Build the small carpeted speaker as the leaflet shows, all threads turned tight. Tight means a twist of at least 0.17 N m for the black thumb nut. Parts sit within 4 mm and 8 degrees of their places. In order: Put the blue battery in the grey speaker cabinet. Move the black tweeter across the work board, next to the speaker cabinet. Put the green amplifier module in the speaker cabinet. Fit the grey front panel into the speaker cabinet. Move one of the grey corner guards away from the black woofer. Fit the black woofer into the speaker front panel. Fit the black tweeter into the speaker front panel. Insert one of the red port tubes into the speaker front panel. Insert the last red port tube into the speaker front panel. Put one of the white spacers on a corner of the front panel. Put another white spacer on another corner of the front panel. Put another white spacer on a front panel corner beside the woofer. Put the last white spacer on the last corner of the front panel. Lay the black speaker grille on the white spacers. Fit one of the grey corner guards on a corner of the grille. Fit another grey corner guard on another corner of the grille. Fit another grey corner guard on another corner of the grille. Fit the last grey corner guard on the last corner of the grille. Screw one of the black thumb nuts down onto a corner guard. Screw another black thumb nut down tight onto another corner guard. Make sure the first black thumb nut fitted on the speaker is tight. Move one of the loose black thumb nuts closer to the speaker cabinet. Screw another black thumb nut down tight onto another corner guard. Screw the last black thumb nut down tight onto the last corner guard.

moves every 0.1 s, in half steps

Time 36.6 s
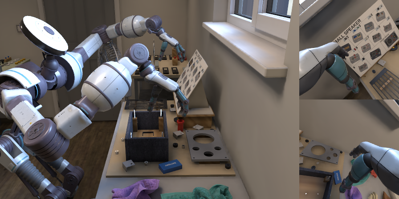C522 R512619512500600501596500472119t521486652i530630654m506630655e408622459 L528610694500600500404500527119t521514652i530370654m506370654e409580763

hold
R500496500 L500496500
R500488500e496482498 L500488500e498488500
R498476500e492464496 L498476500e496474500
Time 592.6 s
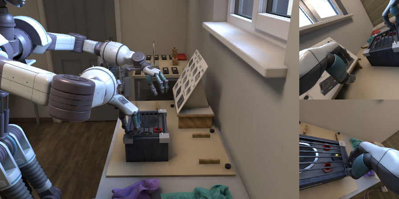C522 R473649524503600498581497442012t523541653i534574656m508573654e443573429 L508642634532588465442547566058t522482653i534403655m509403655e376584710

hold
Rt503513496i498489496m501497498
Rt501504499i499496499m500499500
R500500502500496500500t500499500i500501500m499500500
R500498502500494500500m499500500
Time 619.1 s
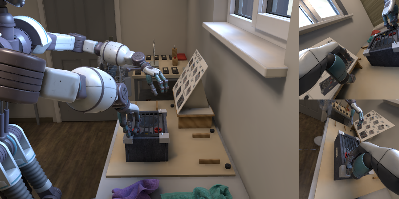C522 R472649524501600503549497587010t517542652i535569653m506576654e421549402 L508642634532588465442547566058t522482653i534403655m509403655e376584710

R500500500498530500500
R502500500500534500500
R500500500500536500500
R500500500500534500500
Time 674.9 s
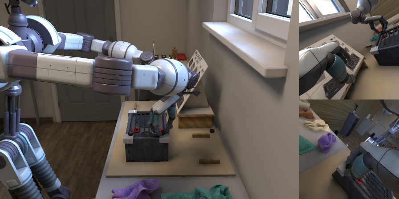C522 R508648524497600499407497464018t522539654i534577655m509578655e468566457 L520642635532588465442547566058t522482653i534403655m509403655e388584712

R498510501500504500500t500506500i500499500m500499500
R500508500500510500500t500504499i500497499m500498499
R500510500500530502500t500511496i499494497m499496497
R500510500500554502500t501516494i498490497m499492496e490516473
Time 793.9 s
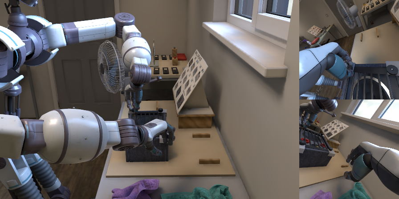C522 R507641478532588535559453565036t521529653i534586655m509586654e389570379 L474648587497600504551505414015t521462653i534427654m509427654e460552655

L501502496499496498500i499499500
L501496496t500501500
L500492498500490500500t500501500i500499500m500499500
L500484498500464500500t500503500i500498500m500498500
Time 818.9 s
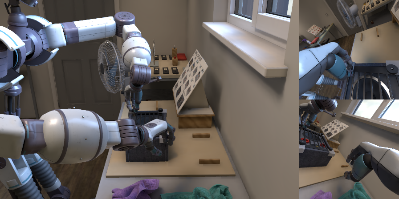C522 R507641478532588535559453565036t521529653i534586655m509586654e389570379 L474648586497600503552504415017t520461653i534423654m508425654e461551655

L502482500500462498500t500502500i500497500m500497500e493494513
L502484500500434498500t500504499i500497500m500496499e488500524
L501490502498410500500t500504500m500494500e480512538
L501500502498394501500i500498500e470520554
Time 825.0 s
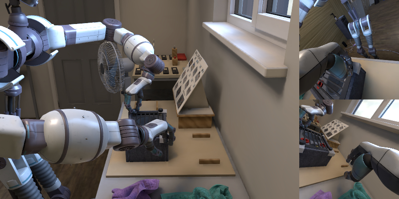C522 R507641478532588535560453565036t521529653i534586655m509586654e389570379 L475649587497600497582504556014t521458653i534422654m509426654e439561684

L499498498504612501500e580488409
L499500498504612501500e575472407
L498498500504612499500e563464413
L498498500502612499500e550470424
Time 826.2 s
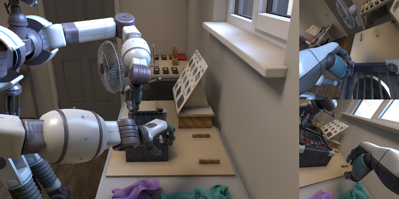C522 R507641478532588535559453565036t521529653i534586655m509586654e389570379 L474649586498600504550504414014t521459653i534423654m509426654e460553655

Lt500492498i499504499m500503499
Lt500499500i500501500m500501500
L503500503500496500500t500501500i500499500m500499500
L504498501498494500500
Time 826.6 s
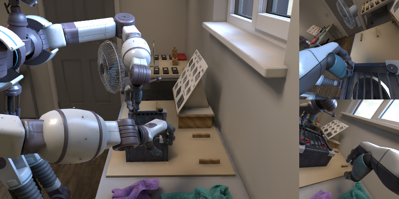C522 R507641478532588535559453565036t521529653i534586655m509586654e389570379 L474649586498600504551504414017t520461653i534422654m509425654e460553655

L502494500498494500500t500500499i500499500m500499500
L502488500500488500500t501501500i500498500
L502482500500464500500t501505500i500495500m500496499e496494509
L502482500500436500500t501505500i500496500m500494499e488498522
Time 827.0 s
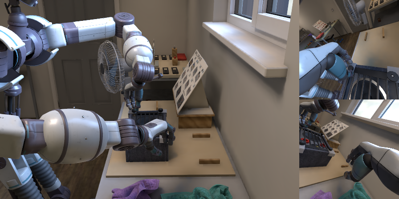C522 R507641478532588535559453565036t521529653i534586655m509586654e389570379 L474646586497600503566504425023t521464653i534418654m509422654e460552656

L501490502500410500500i500498500m500495500e481510536
L503496505500394500500e469518552
L500502506500388500500i500501500
L501500504498388500500e448516576
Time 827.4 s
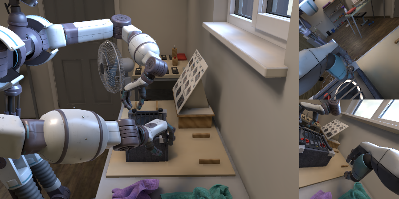C522 R507641478532588535559453565036t521529653i534586655m509586654e389570379 L475645586497600502599504490028t521466653i534418654m509418654e454555666

L499502504498386500500
L499500504498386500500e428510589
L497500505498388500500
L499500504496388499500e407502592
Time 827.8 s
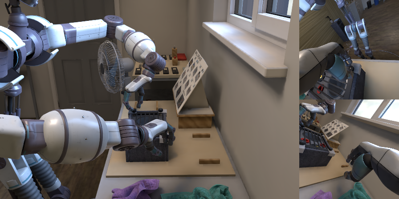C522 R507641478532588535559453565036t521529653i534586655m509586654e389570379 L474645587497600500576502565028t521466653i534418654m509418654e440557683

L499500504496386499500
L497498503497388497500e400490578
L495500503497398497500
L498498501497412497500e426480550
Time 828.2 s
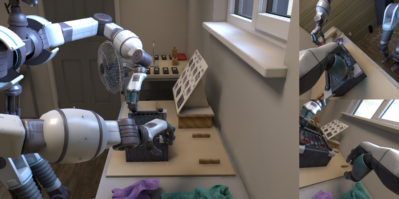C522 R507641478532588535559453565036t521529653i534586655m509586654e389570379 L474645588499600498509502600028t521466653i534418654m509418654e422555698

L498500500496430499500
L498498500496444499500
L498498500499456498500
L498500500499462498500e473506516
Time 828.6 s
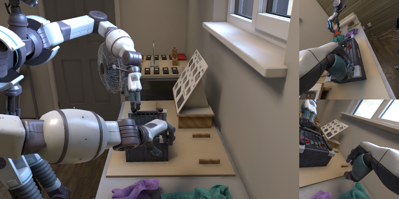C522 R507641478532588535559453565036t521529653i534586655m509586654e389570379 L474645588500600498471502596028t521466653i534418654m509418654e413552703

L498500500498468500500
L498500500498470500500
L500498500500470498500
L498500500500470498500
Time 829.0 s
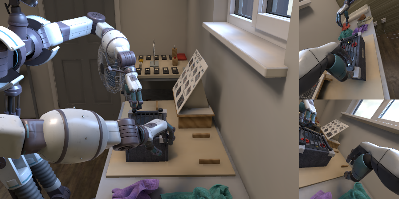C522 R507641478532588535559453565036t521529653i534586655m509586654e389570379 L474646588501600498450503586028t521466653i534418654m509418654e410553705

L499500498500468500500
L499500498500466500500
L498506500500462500500
L498510500500458498500
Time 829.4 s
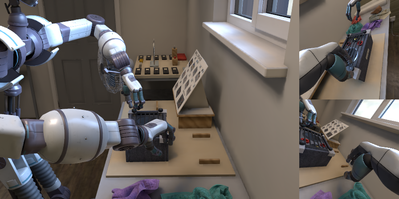C522 R507641478532588535559453565036t521529653i534586655m509586654e389570379 L474646588501600498429502570028t521466653i534418654m509418654e408557706

L500514500500454498500e507524498
L500518498499456498500e514522493
L500514498498472500500e512514493
L498512500500486500500e507512496
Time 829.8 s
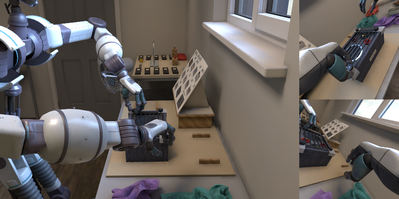C522 R507641478532588535559453565036t521529653i534586655m509586654e389570379 L474649588502600498414503550028t521466653i534418654m509418654e410562705

hold
hold
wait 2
Lt500500501i500501500m500501500
L500502500500502500500t500497500i500505500m500504500
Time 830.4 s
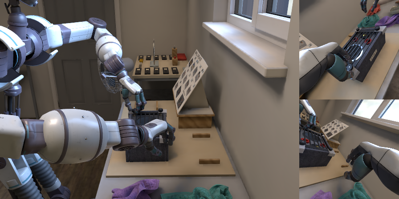C522 R507641478532588535559453565036t521529653i534586655m509586654e389570379 L474649588503600498413503549026t521466653i534419654m509419654e411562705

Lt500496500
L500504500500504500500t500495500i500505500m500504500
L500502500500506500500i499500500m500504500
L501502502500508500500t500496500i500499500m500504500
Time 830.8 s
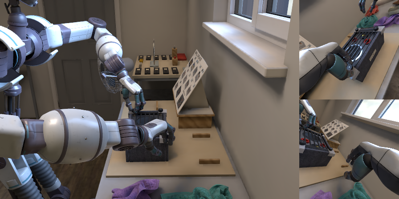C522 R507641478532588535559453565036t521529653i534586655m509586654e389570379 L474649588503600498414503552018t521462653i533422655m509424654e411562705

L501502502500520500500t500496500m500504500
L501502502500532500500t500499500i500501500m500499500
L501502502500540500500t500494498i499505499m500502499
L500502500500542500500t500488496i499508498m500505497
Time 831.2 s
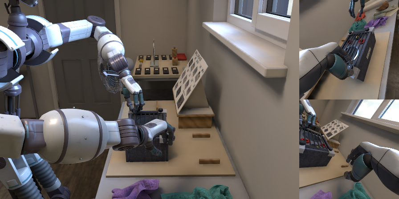C522 R507641478532588535559453565036t521529653i534586655m509586654e389570379 L474649588502600498429503570015t522459653i534422655m509424654e409559706

L502502500500540500500t500484495i499509497m500508496
L502502500500536500500
L502500500500532502500i499509497m500508497
L502500500500530502500e507496498
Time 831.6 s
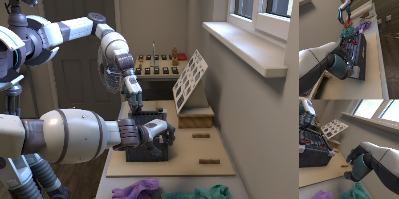C522 R507641478532588535559453565036t521529653i534586655m509586654e389570379 L474649588501600498449503586013t522458653i534423654m509425654e411555705

L502500500498530500500
L500500502498528500500
L500500500500528500500
L500502500500530500500
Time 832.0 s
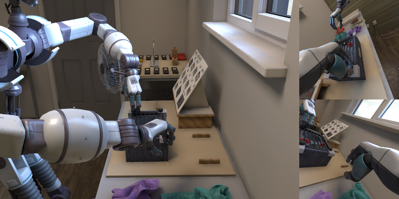C522 R507641478532588535559453565036t521529653i534586655m509586654e389570379 L474649588501600497468503595013t522458653i534423654m509425654e412555704

L500502500500532500500
L500502500500536500500
L500502500500546502500
L500502500500556502500e536512478
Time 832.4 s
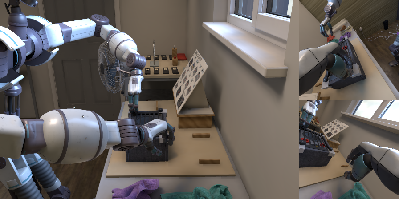C522 R507641478532588535559453565036t521529653i534586655m509586654e389570379 L474649588500600497497503600013t522458653i534423654m509425654e416557702

L502502500500572500500
L500502498500588500500
L500502498502598500500e583512438
L500502498502602500500
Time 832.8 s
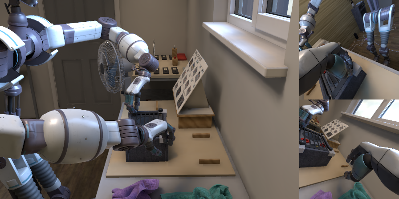C522 R507641478532588535559453565036t521529653i534586655m509586654e389570379 L475649587499600497558503582013t521458653i534424654m509425654e429560693

L500502498501594502500e582500428
L500502498501580502500
L500502500502552500500
L498502501502526499500
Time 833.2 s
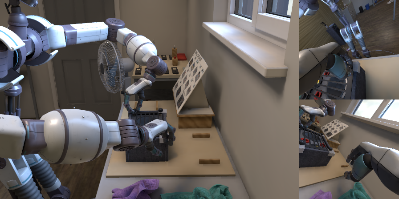C522 R507641478532588535559453565036t521529653i534586655m509586654e389570379 L475649587496600498589504545013t521459653i534424654m509426654e442561681

L500502502
L500502502i498506498
hold
hold
L500502502502500500500t503480493i498509497m499509496
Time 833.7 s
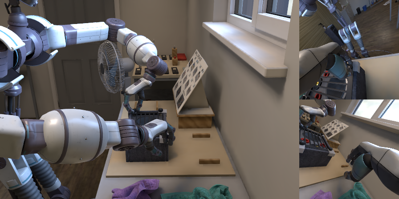C522 R507641478532588535559453565036t521529653i534586655m509586654e389570379 L474649587496600498590504543013t521459653i534424654m509426654e443561680

Lt505467487i498515495m498515493
L500502502500502500500t506461482i497519493m498519491
L500502500500506498500t506460482i497519493m499519491
L498502500500526498500i496519493e520492478
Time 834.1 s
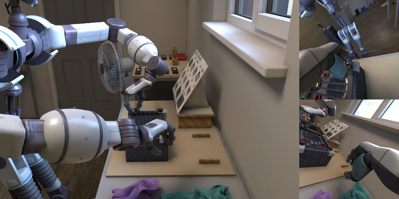C522 R507641478532588535559453565036t521529653i534586655m509586654e389570379 L475649587496600498592504539011t521457652i534425654m508427653e444561679

L498502500500550500500
L498502500502568500500t506460481e542490447
L499502498502576499500
L498500500502572499500e538488448
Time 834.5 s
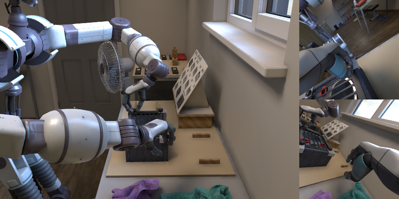C522 R507641478532588535559453565036t521529653i534586655m509586654e389570379 L475649586496600500599504490011t522457652i534424654m508428653e452559670

L498500500502560500500
L500500502502538499500
L500500502500518498500
L500502502500506498500
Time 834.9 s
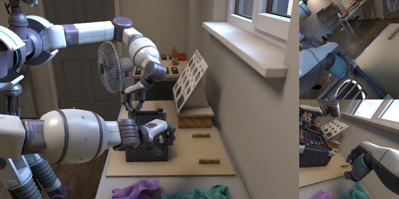C522 R507641478532588535559453565036t521529653i534586655m509586654e389570379 L474649586496600501594504467011t522457652i534424654m508428653e456558664

hold
hold
Lt504461481i497521492
L499500504500504498500
L500500502500524498500e507490487
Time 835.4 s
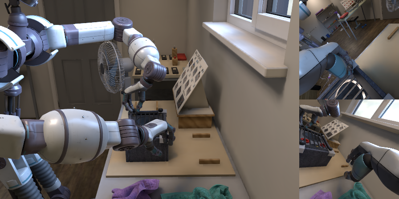C522 R507641478532588535559453565036t521529653i534586655m509586654e389570379 L474649586496600501594504465011t522457652i535425654m508428653e456558663

L500500502500546498500
L500500502500562498500e517484471
L500500502500570500500
L500500502500564500500
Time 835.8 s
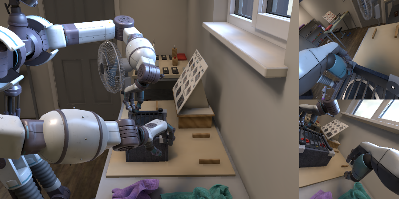C522 R507641478532588535559453565036t521529653i534586655m509586654e389570379 L474649586496600502572504431010t522457652i535425654m508427653e459556658

L500500502500554498500e508484483
L501500504500534498500
L501500504500516498500
hold
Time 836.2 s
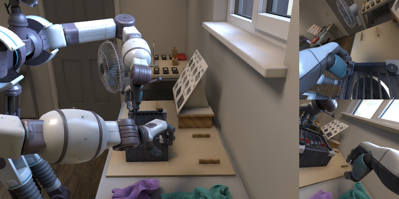C522 R507641478532588535559453565036t521529653i534586655m509586654e389570379 L474649586497600503551504414010t523457652i535425654m508428653e460554656

hold
Lt502470488i497515495m500513494
Lt500489497i499505498m500505498
L501498502500498498500t500501500i500499500m499500500
L501496502500496498500m500499500
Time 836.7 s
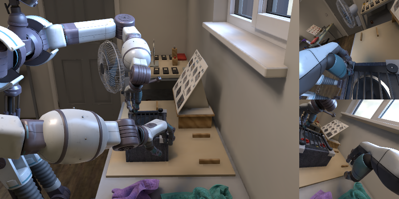C522 R507641478532588535559453565036t521529653i534586655m509586654e389570379 L474649586498600503551504414013t523459653i535424654m508427654e460554656

L503490503500494500500t500500499i500499500
L503484503500490500500i500499500m500499500
L502482500500464498500t500501499i500497500m500498499
L502484500500434498500t500506500i500494500m500493499e486502521
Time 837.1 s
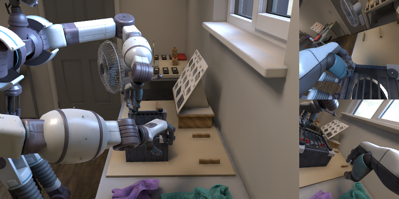C522 R507641478532588535559453565036t521529653i534586655m509586654e389570379 L474646586498600503561504421016t523460652i535422654m508425654e460553657

L501492502500410500500t499506501i499495500m501493500e479508536
L503496503498394500500i499498500m501495501e469514552
L501502504498386500500i499500500
L502500507498386500500m500499501e448516578
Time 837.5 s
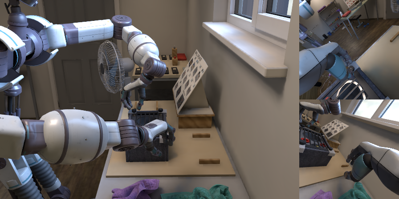C522 R507641478532588535560453565036t521529653i534586655m509586654e389570379 L474645586497600502598503481027t522466653i534418654m509418654e454556667

L500500506498386500500
L499500504498384500500e424508588
L499502504498384500500
L501500504496386499500e406500590
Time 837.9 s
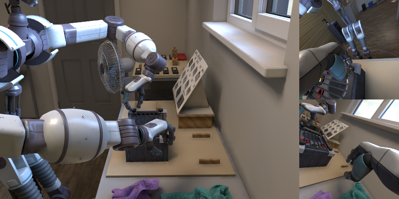C522 R507641478532588535559452565036t521529653i534586655m509586654e389570379 L475645587497600500580502560028t522466653i534418654m509418655e439558684

L497508505496386499500
L497508503497390497500e403494577
L498514501496406499500e422492557
L498516500496430499500e445494538
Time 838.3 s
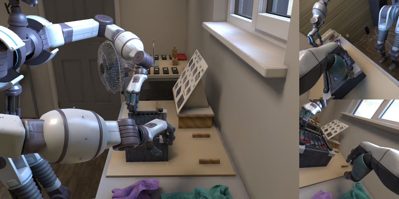C522 R507641478532588535559453565036t521529653i534586655m509586654e389570379 L474647588498600498517502599028t522466653i534418654m509418655e422557698

L500514498497458497500e468498521
L500508498497482497500
L500504500
hold
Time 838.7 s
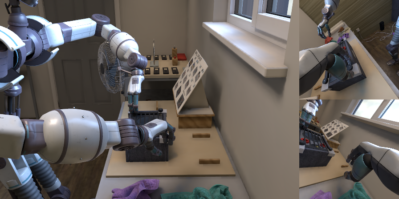C522 R507641478532588535559453565036t521529653i534586655m509586654e389570379 L474649588500600497498503600028t522466653i534418654m509418655e417556701

L500504500500498500500
hold
hold
Lt500499500i500501500m500502500
L500500498500502500500t499500500i500504500m500505500
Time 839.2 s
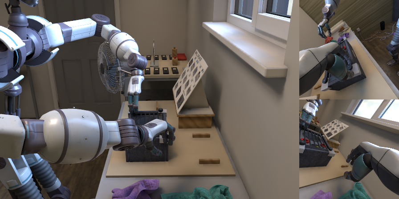C522 R507641478532588535559453565036t521529653i534586655m509586654e389570379 L474649588500600497497503600028t522466653i534418654m509418655e417556701

Li500504500m500505500
L500500498500502500500i500505500m500505500
L500500498500504500500t500499500i499500500m500505500
L500500498498506500500i500499500m500502500
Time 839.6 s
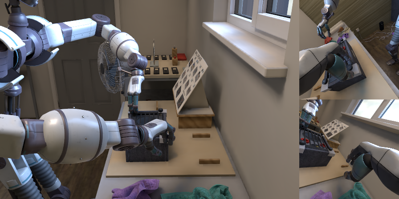C522 R507641478532588535559453565036t521529653i534586655m509586654e389570379 L474649587500600497499503600024t521468654i534422655m509424655e418556701

L502500500498506500500t501487497i499506498m500505497
L502500500500508500500t502471491i498514496m499511494
L502500500500518500500t504458484i497520493m499518491
L500500498500534500500t504455481i497520492m499519490
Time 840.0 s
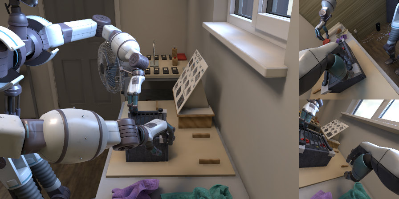C522 R507641478532588535559453565036t521529653i534586655m509586654e389570379 L474649588499600497506503600022t523467653i533423654m509425654e419557700

L503500497500558500500t503455481i497521492m499520490e547510468
L501500496500578502500
L501500496498582501500t497455481m499518491e566510448
L499500496498570501500t491455481
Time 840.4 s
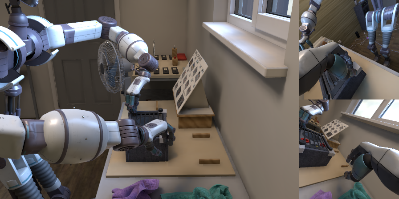C522 R507641478532588535560453565036t521529653i534586655m509586654e389570379 L475649587498600498551503586019t537465653i534423654m509429653e431559692

L499500498498546501500t491456482
L498500501498524500500t488457482
hold
hold
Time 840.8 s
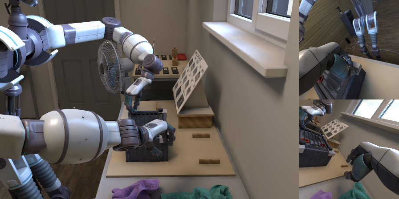C522 R507641478532588535559453565036t521529653i534586655m509586654e389570379 L475649587497600499568503574016t543464653i533423654m509431652e436560687

hold
L498500501496524499500
L498500501498542501500e530498472
L498498501498548501500
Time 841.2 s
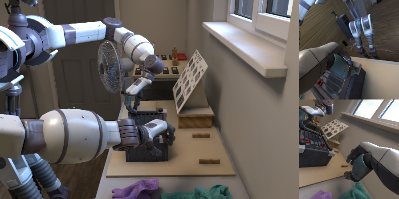C522 R507641478532588535559453565036t521529653i534586655m509586654e389570379 L475649586497600499577504564014t546462652i533424654m509432652e439560684

L500498502498544500500
L499498504499532498500
L499498506499516498500
L499498506499508498500
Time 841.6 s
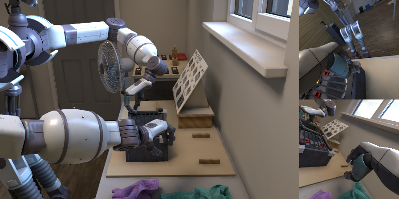C522 R507641478532588535559453565036t521529653i534586655m509586654e389570379 L474649586496600499588504546010t551459651i533424654m509433652e443560680

hold
hold
Lt480467487i498518494m499508495
Lt477483496i499507498m500497499
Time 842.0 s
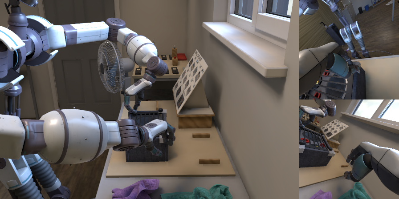C522 R507641478532588535559453565036t521529653i534586655m509586654e389570379 L474649586496600499589504546009t550459651i533424654m508434651e444560679

Lt473504502i501494500m501485502
Lt472512503i501490501m501481503
Lt470513502i501490500m502481503
hold
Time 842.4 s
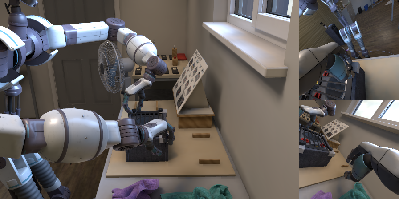C522 R507641479532588535559453565036t521529653i534586655m509586654e389570379 L474649587496600499589504545035t522470653i534414654m509413654e443560680

Lt497503500i500498500m500498500
L502500499t501500500
hold
L500498500i500501500m500501500
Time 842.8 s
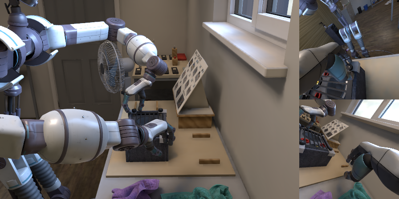C522 R507641478532588535559453565036t521529653i534586655m509586654e389570379 L475649587497600499590504544037t521471653i534413654m509413654e443560680

L500496502
L500492500
L500484500e500488500
L500474500e498482501
